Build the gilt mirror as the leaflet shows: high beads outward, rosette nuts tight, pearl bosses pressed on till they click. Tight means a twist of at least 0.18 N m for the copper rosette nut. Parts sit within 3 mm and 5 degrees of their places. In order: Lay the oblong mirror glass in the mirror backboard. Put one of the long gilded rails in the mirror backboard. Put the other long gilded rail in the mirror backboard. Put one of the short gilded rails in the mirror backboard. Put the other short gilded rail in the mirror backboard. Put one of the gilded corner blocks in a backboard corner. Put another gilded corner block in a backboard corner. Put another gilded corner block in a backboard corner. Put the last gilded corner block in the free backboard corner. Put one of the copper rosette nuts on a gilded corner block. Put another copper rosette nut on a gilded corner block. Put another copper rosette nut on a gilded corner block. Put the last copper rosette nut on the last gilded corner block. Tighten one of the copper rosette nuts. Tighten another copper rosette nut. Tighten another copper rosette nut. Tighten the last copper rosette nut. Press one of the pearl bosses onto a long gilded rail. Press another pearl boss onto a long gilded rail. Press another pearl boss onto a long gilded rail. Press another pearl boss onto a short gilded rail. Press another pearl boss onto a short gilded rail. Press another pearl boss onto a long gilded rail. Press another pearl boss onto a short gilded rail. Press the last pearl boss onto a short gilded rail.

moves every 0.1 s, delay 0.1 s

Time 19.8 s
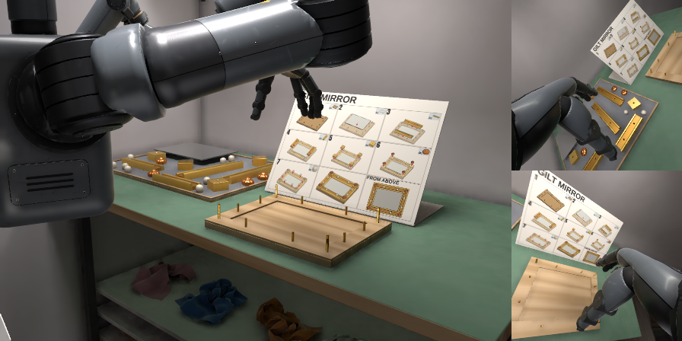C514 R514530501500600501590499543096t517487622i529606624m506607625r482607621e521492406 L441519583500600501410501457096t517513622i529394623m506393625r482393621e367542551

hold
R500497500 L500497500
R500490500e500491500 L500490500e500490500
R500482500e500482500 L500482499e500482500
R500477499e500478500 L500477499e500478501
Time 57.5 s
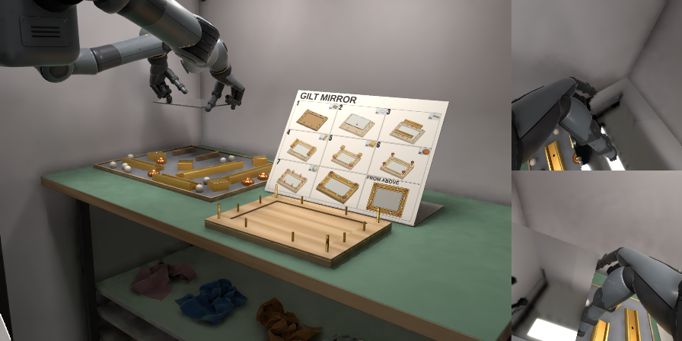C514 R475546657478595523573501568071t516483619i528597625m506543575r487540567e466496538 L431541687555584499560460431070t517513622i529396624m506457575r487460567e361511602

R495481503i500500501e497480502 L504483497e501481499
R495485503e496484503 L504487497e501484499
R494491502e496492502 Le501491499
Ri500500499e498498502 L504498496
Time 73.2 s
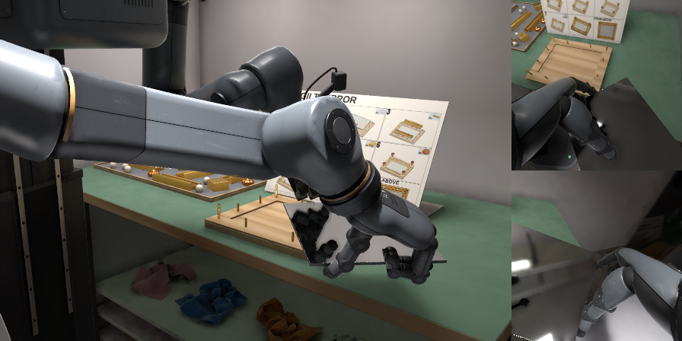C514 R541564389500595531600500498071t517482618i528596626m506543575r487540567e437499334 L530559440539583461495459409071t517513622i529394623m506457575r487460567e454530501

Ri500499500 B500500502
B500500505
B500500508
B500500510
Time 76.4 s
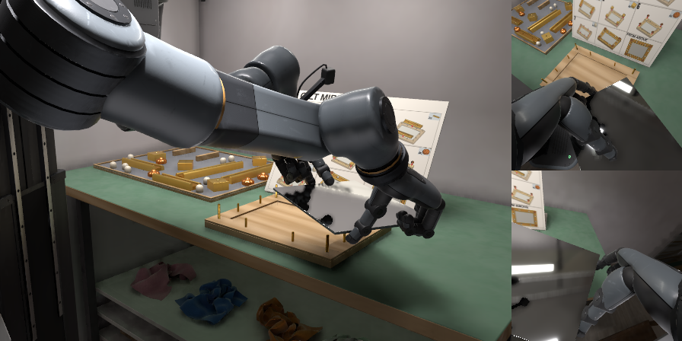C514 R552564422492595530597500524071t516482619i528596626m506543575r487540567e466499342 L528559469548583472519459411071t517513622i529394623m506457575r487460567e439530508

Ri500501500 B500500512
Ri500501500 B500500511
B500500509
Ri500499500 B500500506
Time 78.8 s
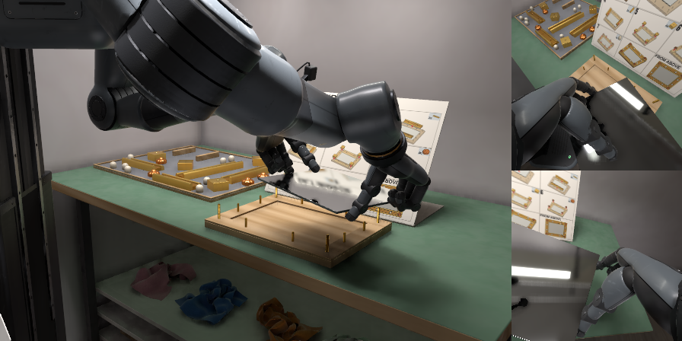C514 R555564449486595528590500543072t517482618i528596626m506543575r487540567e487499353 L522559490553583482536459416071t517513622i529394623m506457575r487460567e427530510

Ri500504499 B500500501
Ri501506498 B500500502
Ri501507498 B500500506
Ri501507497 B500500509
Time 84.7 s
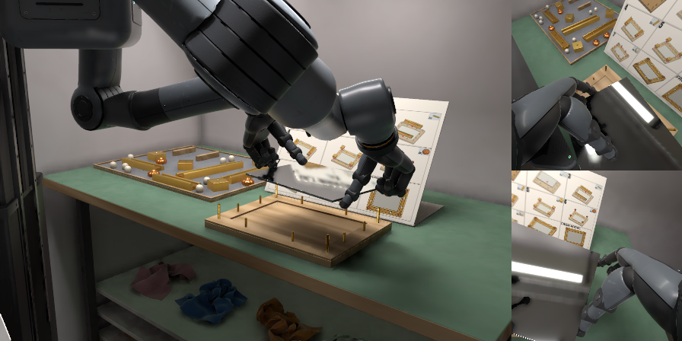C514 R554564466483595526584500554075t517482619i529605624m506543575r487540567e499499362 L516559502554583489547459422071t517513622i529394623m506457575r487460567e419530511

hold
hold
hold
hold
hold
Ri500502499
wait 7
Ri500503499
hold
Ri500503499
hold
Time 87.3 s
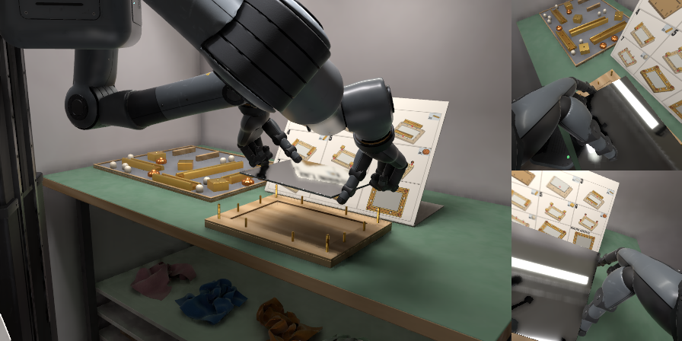C514 R552564476480595525579500562075t515484619i529606623m506543575r487540567e502500368 L512559507555583494554459426073t517513622i529391622m506457575r487460567e416530510

R490506533501492500500t508499500 L492507512499494499500
R490513528500494500500 L494514509499495500500e493498503
R492520521500496500500 L497521505500497499500
R493523514501497500500 L500524502500499499500
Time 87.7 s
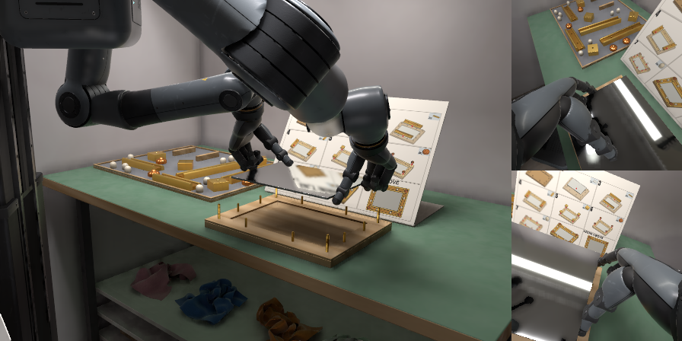C514 R551569486478595522572501569075t515483619i529605623m506543575r487540567e506500378 L508564514555584499561459432073t517513622i529390622m506457575r487460567e412529510

R493521509t509499500 L503523498
R494518506 L504518496
R494514506 L504514496
R493508505i500499500 L503508496
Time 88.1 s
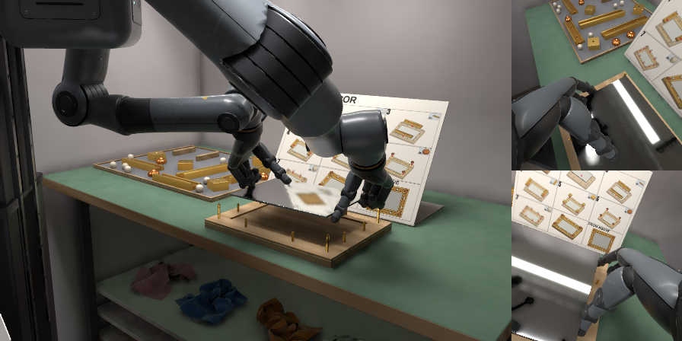C514 R551578488477595522571501570075t516483619i529605623m506543575r487540567e505504384 L507573515555584501562460433073t517513622i529390622m506457575r487460567e410528510

R493502506i500498500 L503502496
Ri500497501
Ri500496501
Ri499495502
Ri500495502
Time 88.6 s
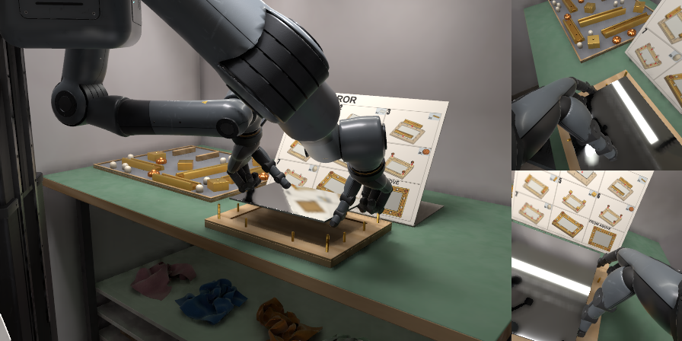C514 R551580488477595522571501570074t517482618i529602624m506543575r487540567e504505384 L507575515555584500562460433073t517513622i529390622m506457575r487460567e410528510

Ri500494502
hold
hold
hold
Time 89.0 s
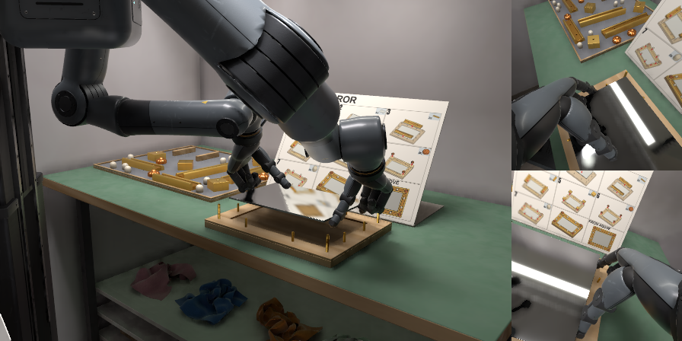C514 R551580488478595522571501570075t517480617i528600625m506543575r487540567e504505384 L507575515555584501562460433073t517513622i529390622m506457575r487460567e410528510

Rt506502502
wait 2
Rt506502501
Ri500497500
hold
Rt505503501
hold
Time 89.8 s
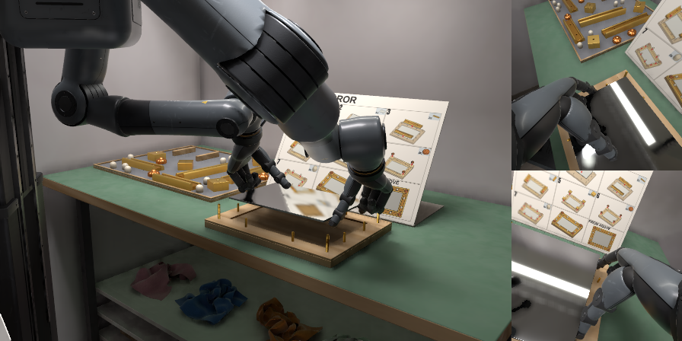C514 R551580488477595522572501570074t517480617i528599625m506543575r487540567e504505384 L507575515555584501562460433073t517513622i529390622m506457575r487460567e410528510

Ri500497501
Ri499496501
Rt505502502i499495502
Ri499494502
hold
Ri499494501
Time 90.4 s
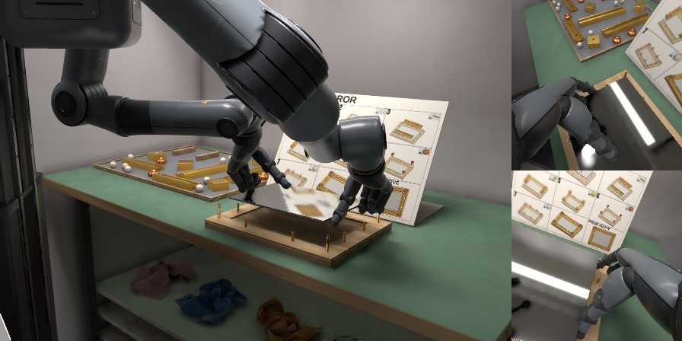C514 R551580488478595522572501570074t517480618i528598626m506543575r487540567e504505384 L507575515555584501562460433073t517513622i529390622m506457575r487460567e410528510

hold
Ri500497500
hold
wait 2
Rt505502501
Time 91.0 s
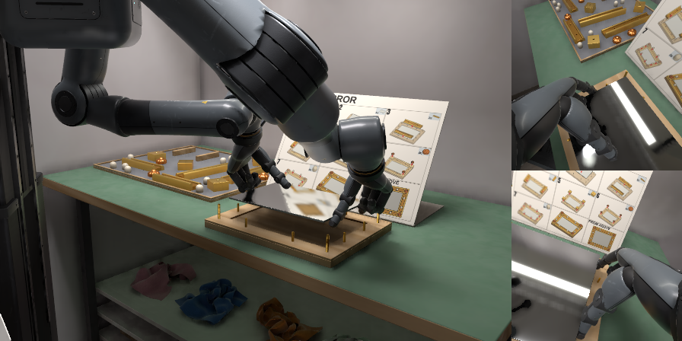C514 R551580488477595522572501570074t516480618i528598625m506543575r487540567e504505384 L507575515555584501562460433073t517513622i529390622m506457575r487460567e410528510

Ri500496501
Ri500495501
hold
hold
Ri499495501
Ri499494501
Rt504502502
hold
Ri499494502
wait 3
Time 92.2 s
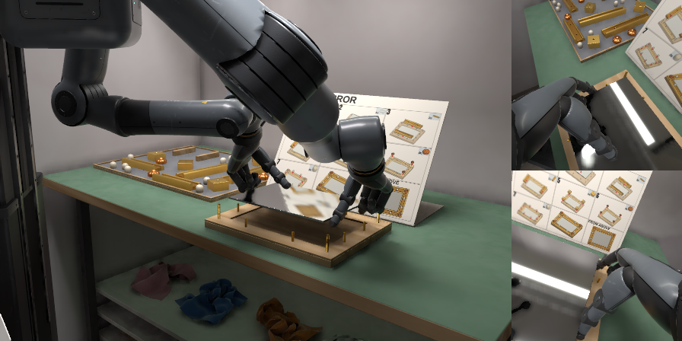C514 R551580488478595522572501569074t516480618i528597626m506543575r487540567e504505384 L507575515555584500562460433073t517513622i529390622m506457575r487460567e410528510

Ri500495500
Ri500496500
Ri500498500
Rt505503501
hold
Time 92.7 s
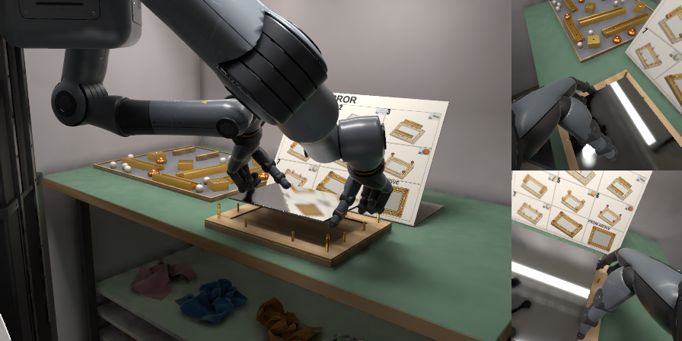C514 R551580488478595522572501569073t516480618i528597626m506543575r487540567e504505384 L507575515555584500562460433073t517513622i529390622m506457575r487460567e410528510

hold
R495502505 L505502496
R496506505 L504505497
R496508505501498500500 L504507497500501498500
R496508505 L504509497e501500504
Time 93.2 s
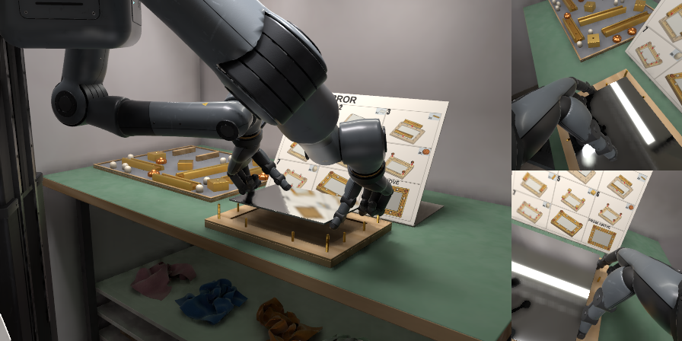C514 R551582488477595522572501570073t516481617i528597626m506543575r487540567e504505385 L507577515555584500562460433073t517513622i529391622m506457575r487460567e410528510

R497508505502499500500 L504509497500501498500
R497508505i500496501 L503508498
R496507504501499499500 L502507497
R496505504 L503505497
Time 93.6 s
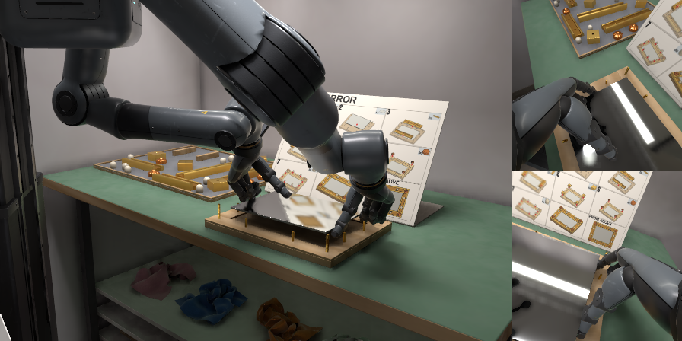C514 R552586488477594524571500570073t516481618i528597626m506543575r487540567e504506387 L507581515556583501562460433072t517513622i529393623m506457575r487460567e410528511

R496502504 L503502497500501499500
hold
hold
hold
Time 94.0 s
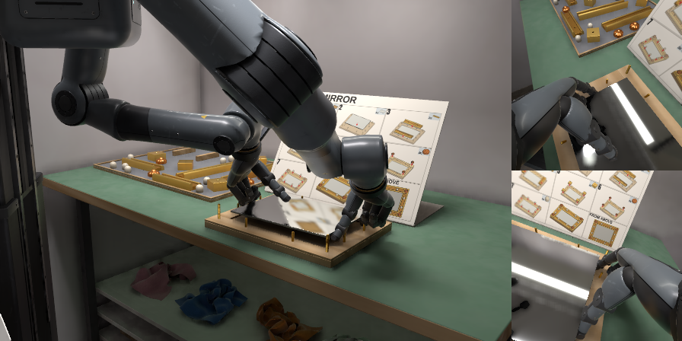C514 R552587488478595524571499571073t517480617i528597626m506543575r487540567e503507388 L507583515556583502562460433071t517513622i529394623m506457575r487460567e410528511

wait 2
Rt503503502
Ri500498500 L503499498
hold
R497500503 L502499499
R498500502 L501499499
R498499502 L501499499
R499499502i500497501 L501499499
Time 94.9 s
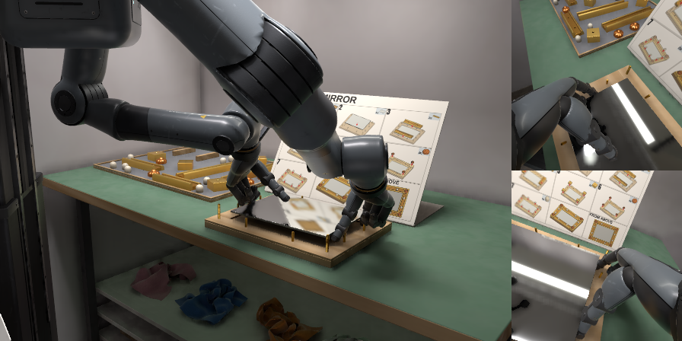C514 R552587488478595524571499571073t517480618i528597626m506543575r487540567e504506388 L507583515556583502562460433070t517513622i529396624m506457575r487460567e409528511

Rt502502501 L501500500500501499500
R499500501
L501499499
R499500501
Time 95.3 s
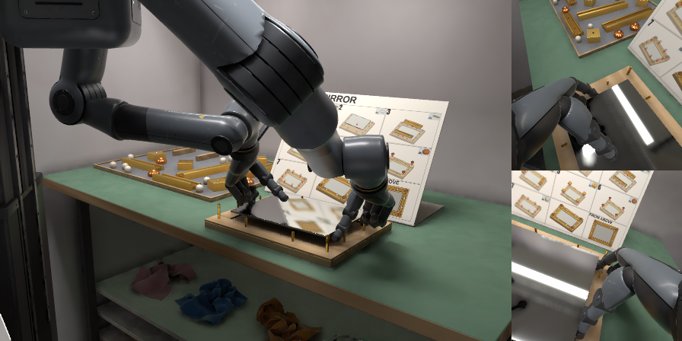C514 R552587488478595524571499571073t517480618i528596626m506543575r487540567e504506388 L506583516556583502562460432068t517513622i528400625m506457575r487460567e408528511

R500500500t501503501 L501499500
Ri500499500
R500500500 L501499500
R500500500t500503502
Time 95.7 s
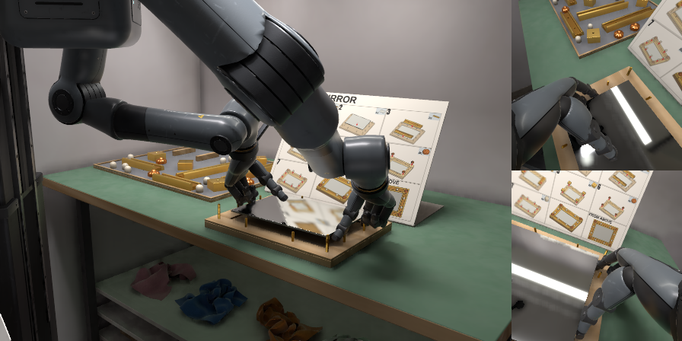C514 R553587487478595524571499571073t518480617i528595626m506543575r487540567e504506388 L506583516556583501561459432067t517513622i528402626m506457575r487460567e408528512

R501500500t499503502i500500499 L500500500
R501500500i500501500 L500500500
R501500499t499503501i500500501 L500499501
R502500498i500499501 L499499501
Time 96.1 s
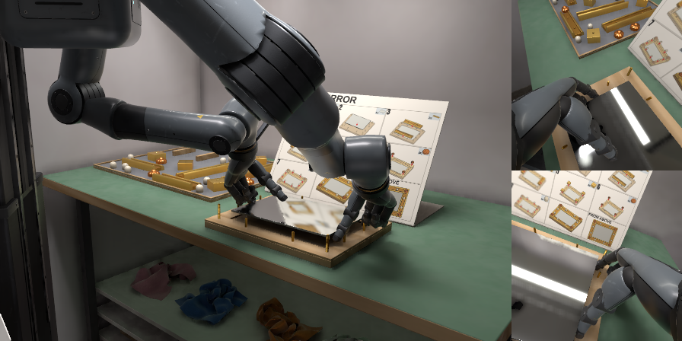C514 R553587487478595524571499571072t518480618i528595626m506543575r487540567e504506388 L506583516556583501561459432066t517513622i528404626m506457575r487460567e407528512

Ri500499500
R502500499t498503501i500501499 L499499501i500503501
R502501499i500503499 L499500501
R502501499i500503499 L499500501i500499500
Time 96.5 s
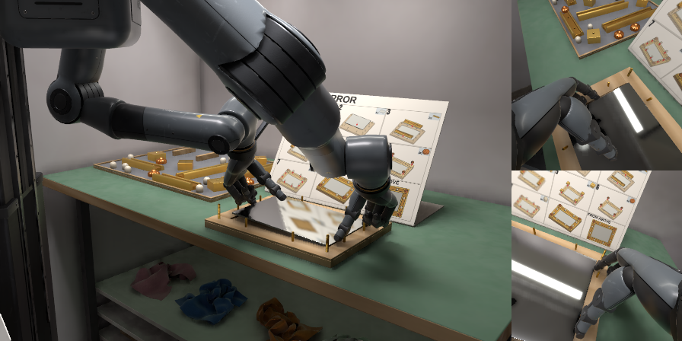C514 R553587487478595524571499571072t517480618i528595626m506543575r487540567e504506388 L505582517557582501561459432065t517513622i528407627m506457575r487460567e407527512

Ri501507498 Li501490498
Rt498503501i501507498 Li501488497
Ri500506499 Li501490497
hold
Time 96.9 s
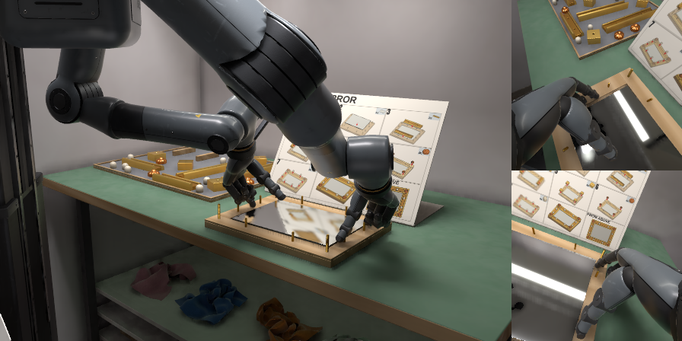C514 R554587486478595524571499571076t516481617i529602624m506543575r487540567e504505388 L505582517557582501561459432069t517513622i529399625m506457575r487460567e406527512

hold
hold
R498500496499501500500e500499495
R496500491498502500500
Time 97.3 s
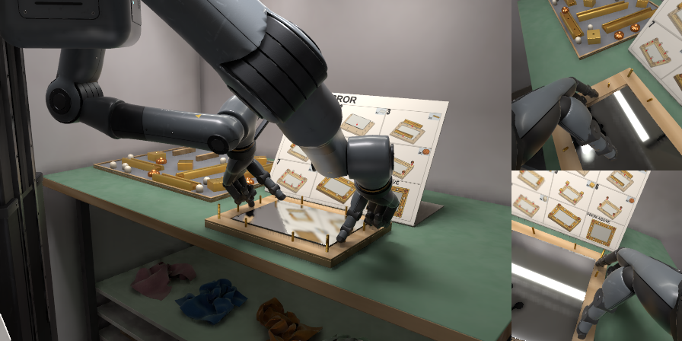C514 R554587486478595524571499571077t515481617i529605624m506543575r487540567e505505387 L505582517557582501561459432069t517513622i529398625m506457575r487460567e406527512

R497501492t501502502
R499502497t501503503
R501502500t502503503
hold
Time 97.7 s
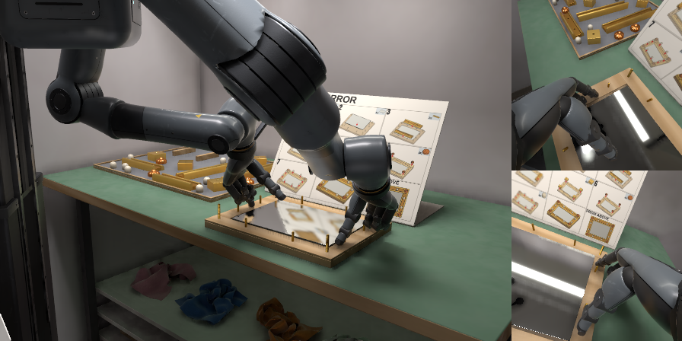C514 R553587483478595523572500570073t516485620i529605624m506543575r487540567e504505385 L505582517557582501561459432069t517513622i529398625m506457575r487460567e406527512

R499501501t501502501
R498501501
Rt500502501
R498501501
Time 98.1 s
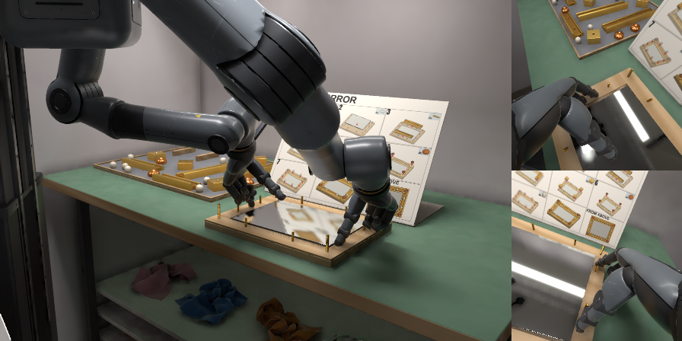C514 R553588484478595522572500570072t517486621i529605624m506543575r487540567e504506385 L505582517557582501561459432069t517513622i529398625m506457575r487460567e406527512

R498501502t500502501
R498500502
R498500502
R498501502t501502501
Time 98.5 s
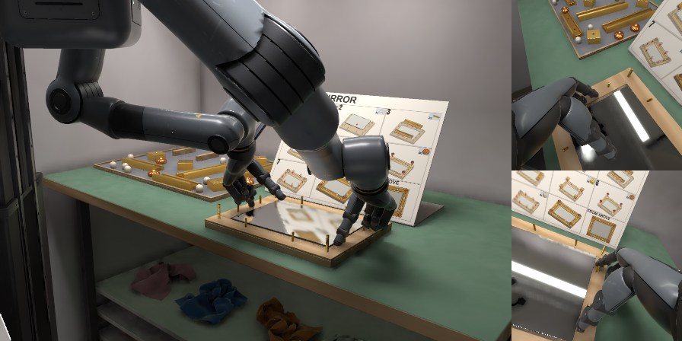C514 R552587484478595522572500570071t516486622i529605624m506543575r487540567e504506385 L505582517557582501561459432069t517513622i529398625m506457575r487460567e406527512

R498501502 L500500500
R498501502t502502501
R497501502
R497501502501501500500t503503501
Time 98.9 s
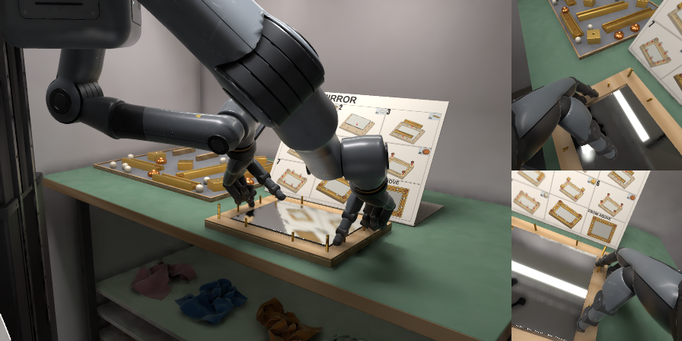C514 R552588485478595522572500570071t515487622i529605624m506543575r487540567e503506386 L505582517557582501561459432069t517513622i529398625m506457575r487460567e406527512

R498501502
R498501503
R498501503
R498501502t503503501
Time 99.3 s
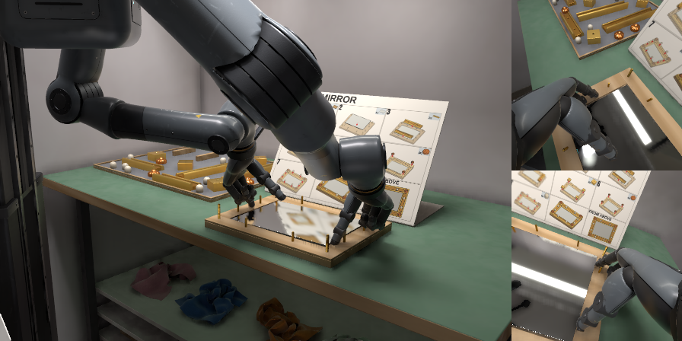C514 R551588485478595523572500570071t516487622i529605624m506543575r487540567e503507386 L505582517557582501561459432069t517513622i529398625m506457575r487460567e406527512

hold
hold
hold
Rt500502501
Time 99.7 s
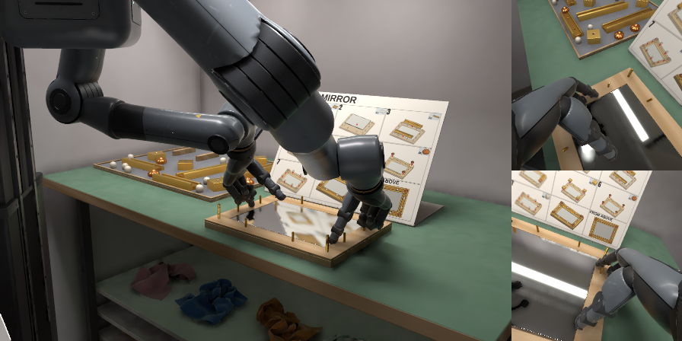C514 R550588486478595523572500569070t519488622i529605624m506543575r487540567e503507386 L505582517557582501561459432069t517513622i529398625m506457575r487460567e406527512

Rt500501501
Rt499501500
hold
R500496500 L500496500
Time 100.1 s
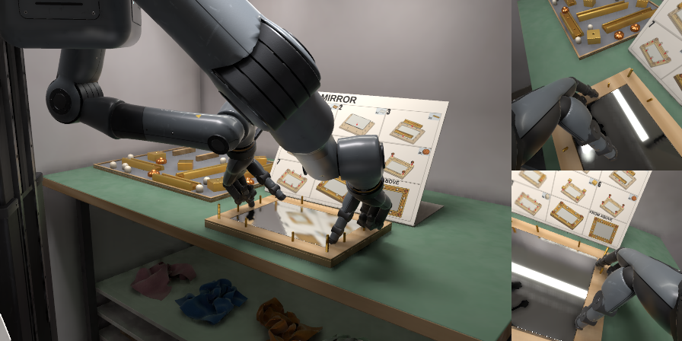C514 R550588486478595523572500569070t519488622i529605624m506543575r487540567e503507386 L505582517557582501561459432069t517513622i529398625m506457575r487460567e406527512

R500481500t498501500 L500485500
R501466500t499499500 L501475501500501500500e499500504
R500456499 L503470502500505501500
R500451500t500499500 L505472504500511502500
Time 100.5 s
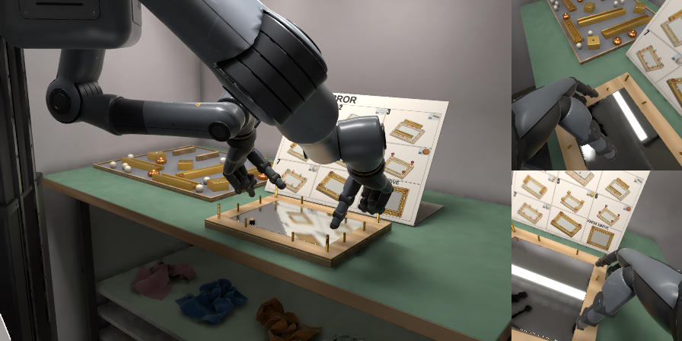C514 R550577486478595523572500569070t517488622i529605624m506543575r487540567e504505382 L505575517556583500560459431069t517513622i529398625m506457575r487460567e406527513

R501448500e513477486 L509482507501519503500e501500506
R501447500e514475487 L512491508501524504500
R501448500 L513493508501525505500
R501448500 L514491509502526504500
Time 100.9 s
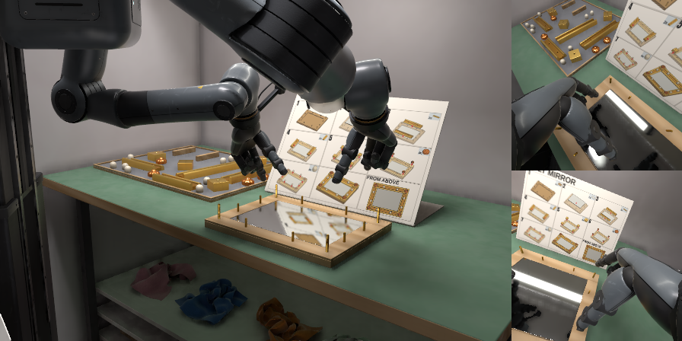C514 R550554485479595523572499569071t517487622i529605624m506543575r487540567e508496375 L509568519549586485539463416069t517513622i529398625m506457575r487460567e407527517

R500447500 L514491509502526504500
R502449497499499500500 L513490508502525504500
R507455487499497500500 L513488508503525504500
R512464474499494500500 L514488507503526503500e511491530
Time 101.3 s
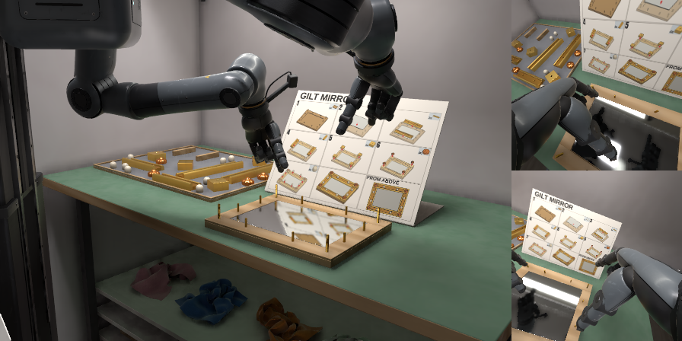C514 R551529483479595522571500570070t517487622i529605624m506543575r487540567e513483369 L515563523532590471501469405069t517513622i529398625m506457575r487460567e412525531

R516478462498491499500 L514487506504526502500e511489531
R518490454498490498500 L513486507504525502500e511488527
R518497451498489498500 L514485507504525502500
R516500450498489498500 L514485506504526502500
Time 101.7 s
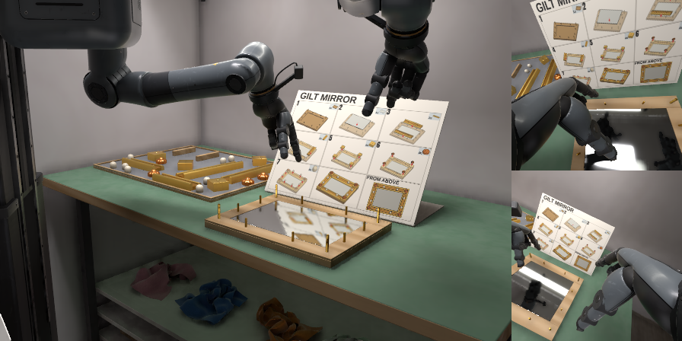C514 R558523467479596517562499579070t517487622i529605624m506543575r487540567e511475361 L520558526518593468470474408069t517513622i529398625m506457575r487460567e416521541

R515501449498490498500 L513485507504526501500
R513501449498490498500 L513484507505525500500
R511501449498489498500e487488482 L513484506505525500500
R510500449499489498500e487489484 L513484506505526500500e512481523
